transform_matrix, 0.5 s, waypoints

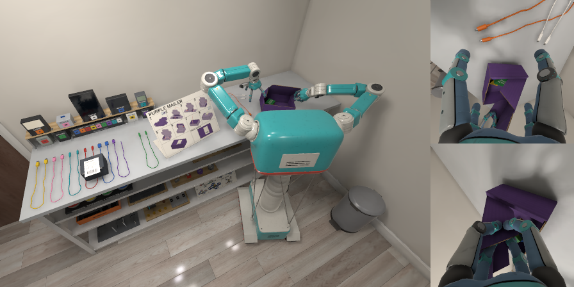R 470 -173 130, 66 32 -68, -59 77 -22, 3, tips 0 -10 123, 11 0 121, 0 7 123, -7 0 123. L 450 136 191, 30 -24 -92, 62 78 0, 126, tips 0 73 123, 73 0 123, 0 -72 123, -73 0 123. Base. Camera -757 461 973, 68 -3 -73, -4 -100 0
right matrix: -0.459 -0.594 0.661 0.470 -0.548 0.775 0.316 -0.173 -0.699 -0.217 -0.681 0.130; gripper: 0.003; thumb: 0.000 -0.010 0.123; index: 0.011 0.000 0.121; middle: 0.000 0.007 0.123; ring: -0.007 0.000 0.123
left matrix: -0.722 0.624 0.300 0.450 0.574 0.782 -0.245 0.136 -0.387 -0.004 -0.922 0.191; gripper: 0.126; thumb: 0.000 0.073 0.123; index: 0.073 0.000 0.123; middle: 0.000 -0.072 0.123; ring: -0.073 0.000 0.123
base: 0.000 0.000 0.000

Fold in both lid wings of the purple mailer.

right matrix: -0.465 -0.595 0.656 0.470 -0.544 0.776 0.318 -0.174 -0.698 -0.209 -0.685 0.128; gripper: 0.000; thumb: -0.002 -0.001 0.118; index: 0.005 0.005 0.119; middle: -0.006 -0.013 0.109; ring: 0.017 0.003 0.104
left matrix: -0.587 0.671 0.453 0.473 0.743 0.668 -0.027 0.096 -0.321 0.321 -0.891 0.211; thumb: 0.000 0.073 0.124
